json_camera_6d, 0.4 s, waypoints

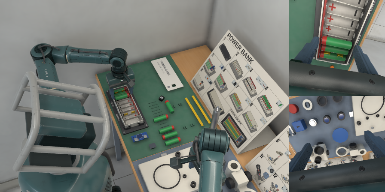R 162 243 917, 1 65 76, -36 -71 61, 110. L -98 -12 1431, 1 65 76, -93 28 -23, 73. Base. Camera 1125, -1 -65 -76
{"right": {"position": [0.162, 0.243, 0.917], "rotation": [-0.934, 0.277, -0.227, -0.358, -0.705, 0.612], "gripper": 0.110}, "left": {"position": [-0.098, -0.012, 1.431], "rotation": [0.358, 0.705, -0.612, -0.934, 0.277, -0.228], "gripper": 0.073}, "base": [0.000, 0.000, 0.000]}

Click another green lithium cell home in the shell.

{"right": {"position": [0.162, 0.243, 0.917], "rotation": [-0.934, 0.277, -0.227, -0.358, -0.705, 0.612], "gripper": 0.110}, "left": {"position": [-0.098, -0.013, 1.431], "rotation": [0.358, 0.705, -0.612, -0.934, 0.277, -0.228], "gripper": 0.051}, "base": [0.000, 0.000, 0.000]}
